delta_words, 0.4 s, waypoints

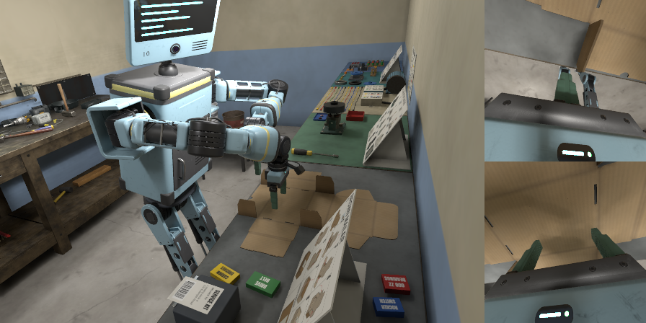R 77 616 983, -1 100 0, -39 0 -92, 96. L 11 619 1209, 0 100 1, -41 1 -91, 0. Base. Camera 1548, -4 42 91, 100 9 0

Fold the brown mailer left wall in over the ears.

R right 3 down 45 away 7 tipright 1 L left 5 down 4 near 18 tipaway 0 B500500500
